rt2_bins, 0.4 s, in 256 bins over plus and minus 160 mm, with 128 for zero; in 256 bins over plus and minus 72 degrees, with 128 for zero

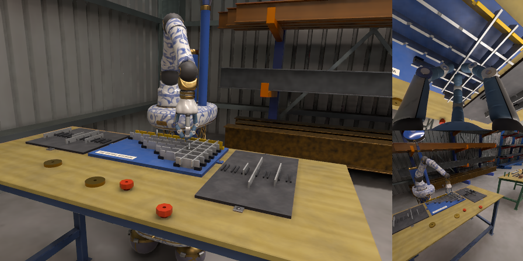R 467 284 935, 0 -1 -100, -1 100 -1, 16, tips 0 -17 146, 13 9 146, -13 9 146. Base. Camera 1424 710 1207, -90 -36 -23, -38 93 3

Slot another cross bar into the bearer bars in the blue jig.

0 134 55 134 128 128 128 220 128 127 129 129 128 129 128 128 128 128 128 128
